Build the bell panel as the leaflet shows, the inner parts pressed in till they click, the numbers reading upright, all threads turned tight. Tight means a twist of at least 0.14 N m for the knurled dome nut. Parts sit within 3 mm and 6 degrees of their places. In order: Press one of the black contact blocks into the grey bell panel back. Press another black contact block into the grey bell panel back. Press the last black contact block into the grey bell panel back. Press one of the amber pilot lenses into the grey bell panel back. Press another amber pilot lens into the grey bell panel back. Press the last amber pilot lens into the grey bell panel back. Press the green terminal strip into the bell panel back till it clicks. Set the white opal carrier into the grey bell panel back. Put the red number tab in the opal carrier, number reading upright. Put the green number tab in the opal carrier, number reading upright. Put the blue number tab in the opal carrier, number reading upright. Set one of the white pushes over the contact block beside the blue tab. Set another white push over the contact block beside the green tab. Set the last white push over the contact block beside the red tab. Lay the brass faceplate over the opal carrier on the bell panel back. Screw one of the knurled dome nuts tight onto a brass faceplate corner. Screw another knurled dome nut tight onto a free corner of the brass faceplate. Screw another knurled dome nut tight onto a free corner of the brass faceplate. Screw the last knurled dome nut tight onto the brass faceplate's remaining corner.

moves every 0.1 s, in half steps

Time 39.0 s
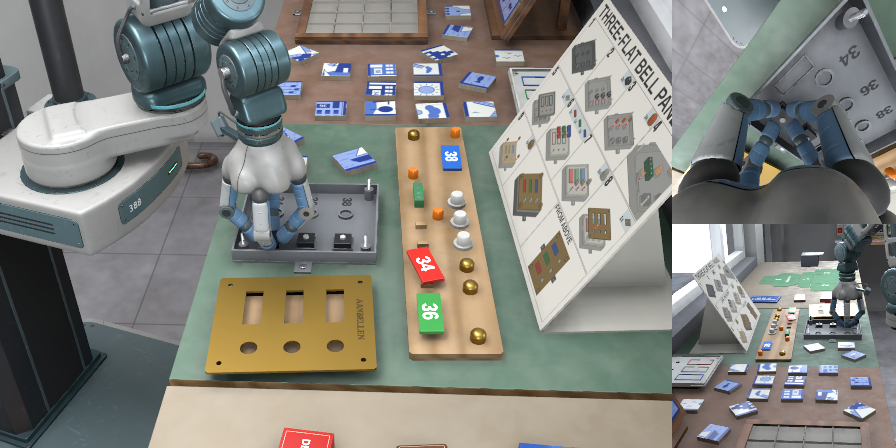C536 R473679480500600500600500494017t500481656i517500657m500517656r481500656e441567524

Rt500515492i475500485m500476486r524500487
Rt500512495i480500490m500481490r518500491
Rt500504498i493500497m500493497r507500497
Rt500499500i501500500m500501500r499500500
Rt500497500i503500500m500503500r497500500
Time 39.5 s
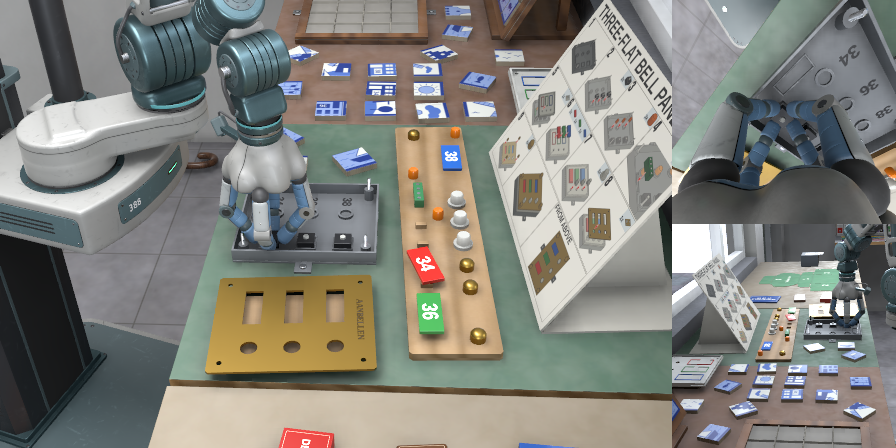C536 R473679480500600500600500494020t500479657i518500657m500518657r479500657e441567524

Rt500496499i504500499m500504499r496500499
hold
Rt500499500
Rm500501500
R500498500
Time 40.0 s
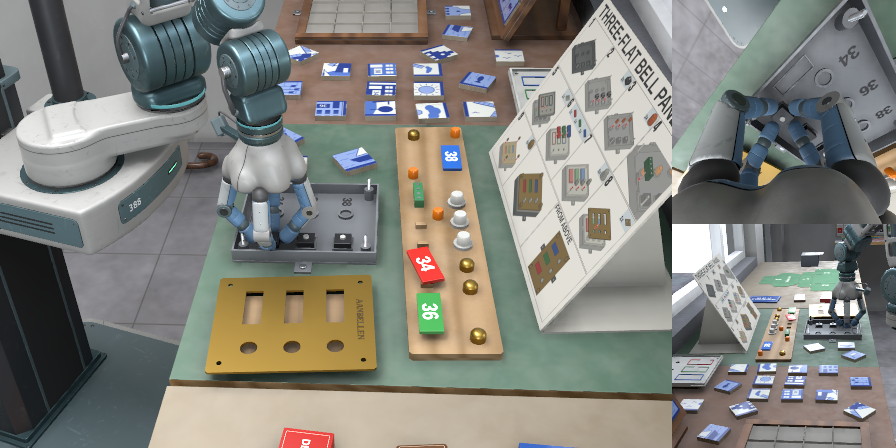C536 R473679481500600500600500494027t500476656i522500657m500522656r477500655e441567524

R500490500t500501500r497500501
R500482500
R500482500t500499501i503500501m500503501r499500502
R500484498t500498501i504500501
Rm500504501r500500501
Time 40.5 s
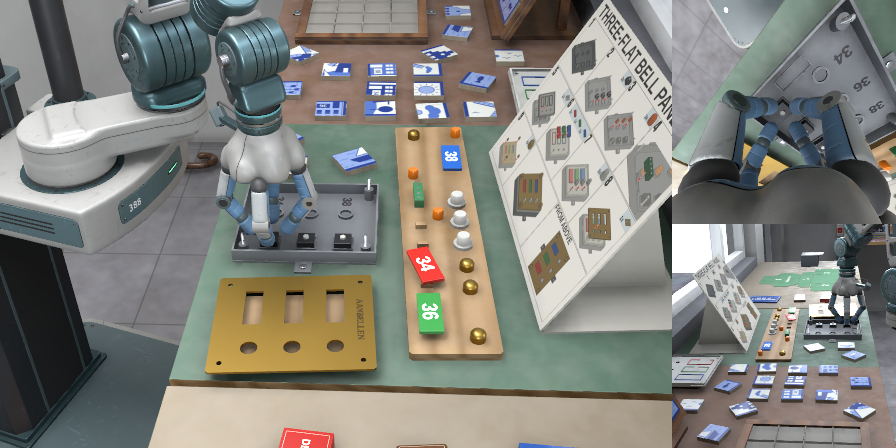C536 R473675480500600500600500494030t500475657i525500657m500524657r474500657e439566527

Rt500498500r499500500
R500500500m500502501r499500500
Rt500499500i501500500
Rt500504500i495500500m500496500r504500500
Rm500495500
Rt500504500m500495500r504500500
Rt500504500i495500500m500495500r504500500
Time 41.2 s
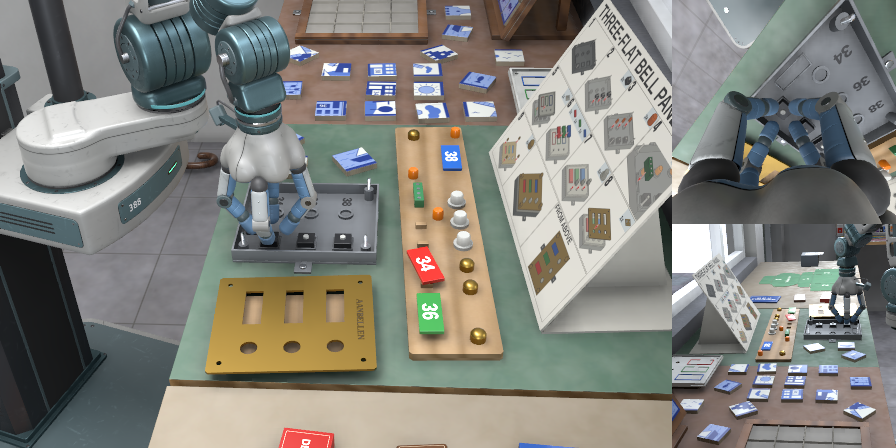C536 R473675480500600500600500494026t500478657i522500657m500522657r477500657e439566527

Rt500504500i495500500m500495500r504500500
Rt500504500i495500500m500495500r504500500
Rt500504500i495500500m500495500r504500500
Rt500504500i495500500m500495500r504500500
Rt500504500i495500500m500495500r504500500
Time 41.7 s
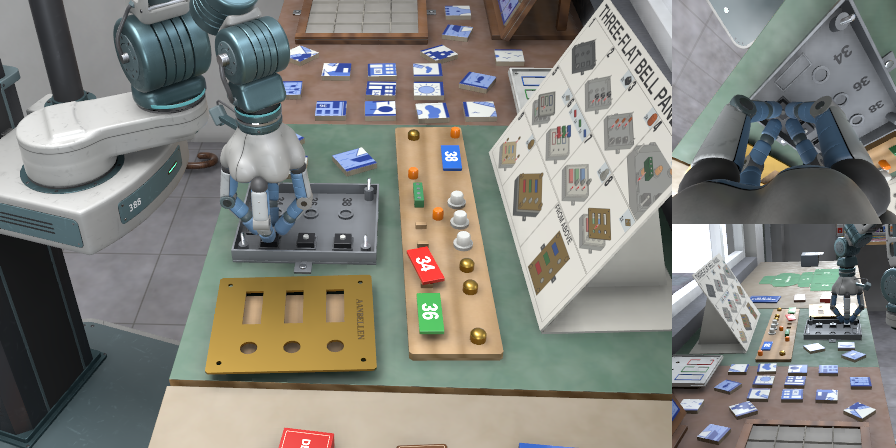C536 R473675480500600500600500494013t500483657i515500658m500516657r483500657e439566527

Rt500504500i495500500m500495500r505500500
Rt500504500i495500500m500495500r505500500
Rt500505500i495500500m500495500r505500500
Rt500505500i494500499m500494499r505500500
Rt500505500i494500499m500494499r505500500
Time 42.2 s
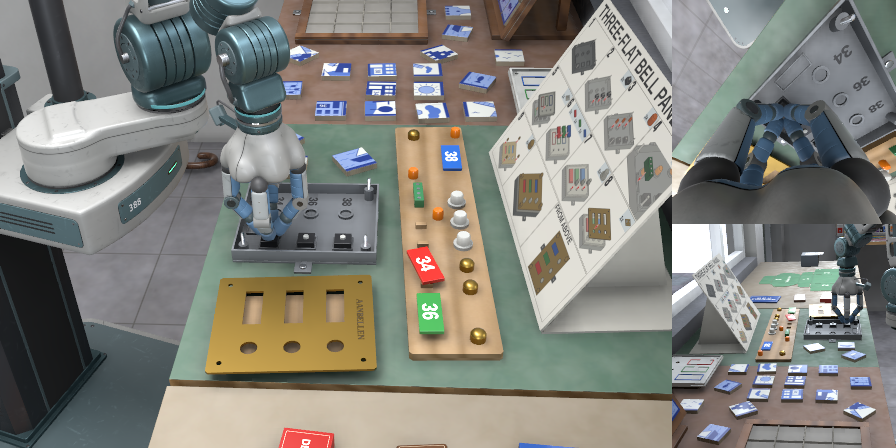C536 R473675480500600500600500494004t500488658i511500659m500511659r488500658e439566527

Rt500506499r506500499
R500506500t500504498i493500497m500493497r505500498
R500512500t500507497i490500495m500490495r508500496
R500516500r509500496
R502518500t500510495i484500492m500484492r514500493
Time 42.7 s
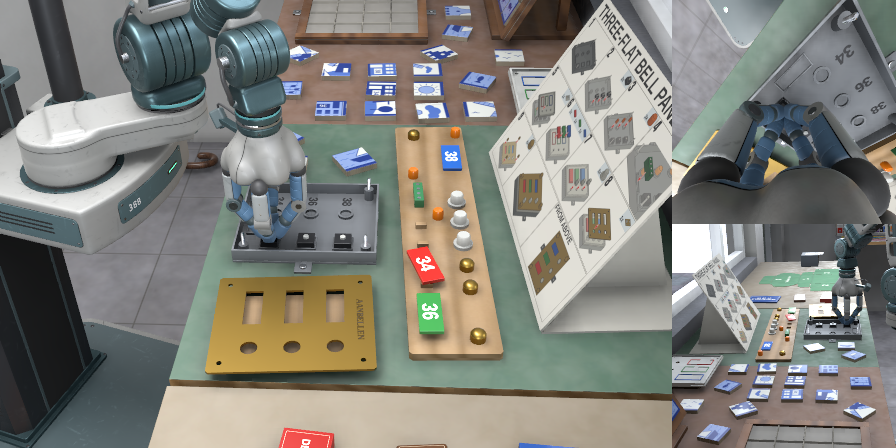C536 R473676480500600500600500494002t500490659i511500660m500511659r489500659e439566526

R502522500t500519489i471500481m500472482r527500483
R502526500t500526482i459500469m500461470r537500471
Rt500526482i459500468m500460469r537500471
R500526500m500461469
hold
hold
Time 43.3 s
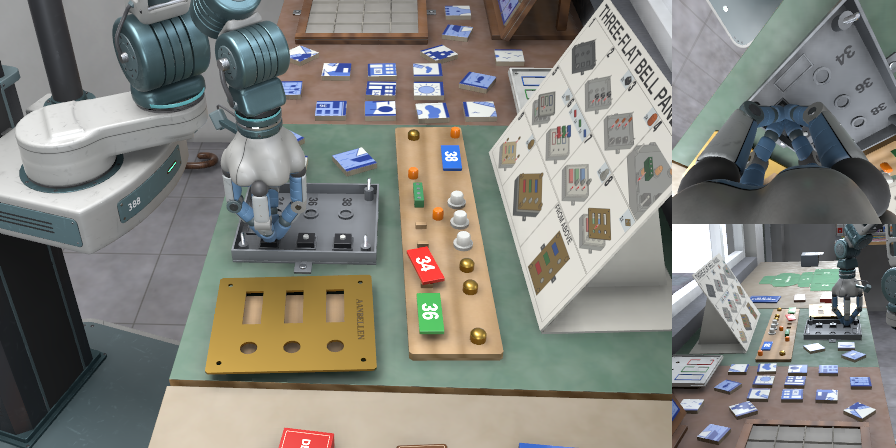C536 R473676481501600500600499494000t500492657i510500659m500510659r491500657e440566525

R500508500t500522485i464500472m500465473r532500476
R502488500t500508493i482500486m500483486r515500488
R504472500t500491499i504500496m500505496r494500498
R508462500t500486500i513500499m500514499r487500500
R528476504500496500500
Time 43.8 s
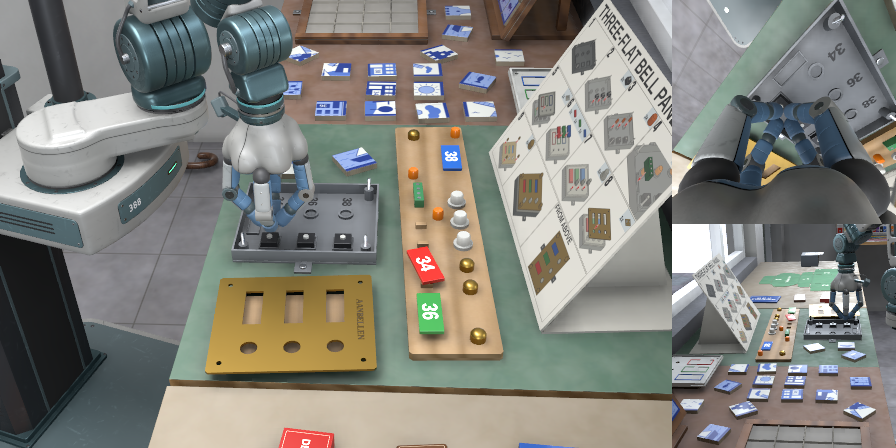C536 R475671481500600500600500494015t500482656i516500657m500516656r484500656e438566528

R554492508500492500500i510500501
R582500513500490500500
R606500517500488500500
R620502519500486500500r499500500
R626502521500484500500
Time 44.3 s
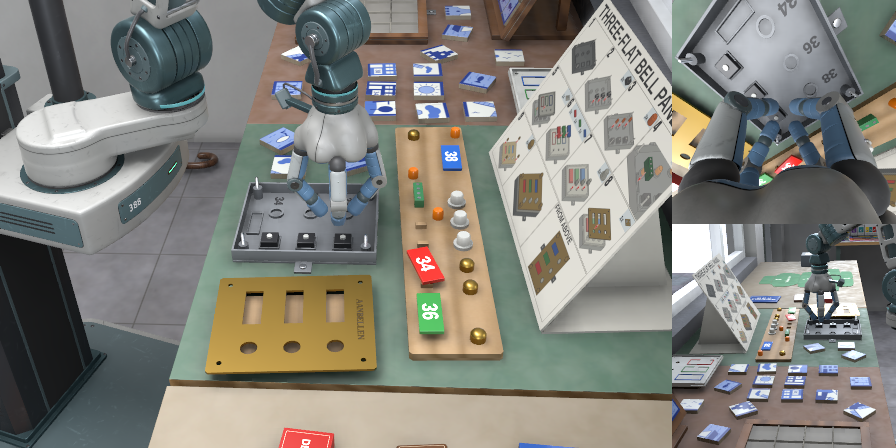C536 R500670485499600500600501505027t500477657i523500657m500523657r477500657e449568523

R628500521500484498500
R626500519500484498500
R612502517500486498500
R594504515500488498500
R566504511500490496500
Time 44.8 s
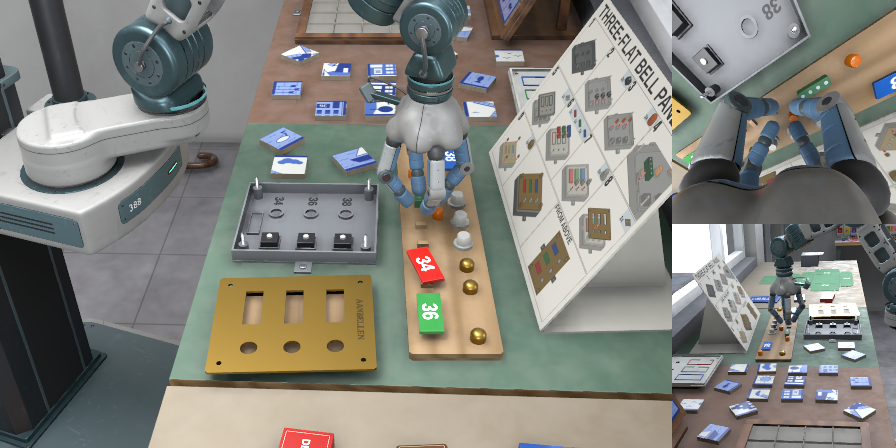C536 R530671491499600500598501518027t500477657i523500657m500523657r477500657e468577517

R540504504
R518502500500498498500
hold
R500502500
hold
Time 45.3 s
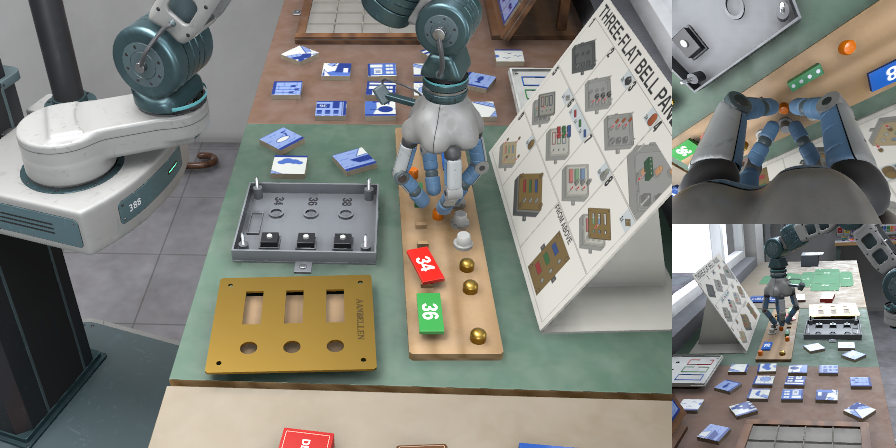C536 R533672491500600500598500520027t500477657i523500657m500523657r477500657e472579516

hold
hold
R500508498e502508504
R500516498
R500520500
R500520498
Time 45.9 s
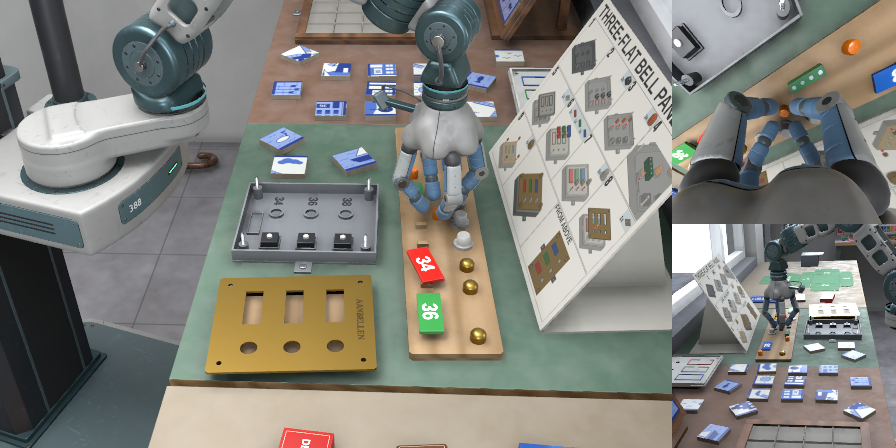C536 R533674491500600500598500520027t500477657i523500657m500523657r477500657e472581517

R500516498
R500512500
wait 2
R500500500
hold
Rt500504500i495500500m500495500r505500500
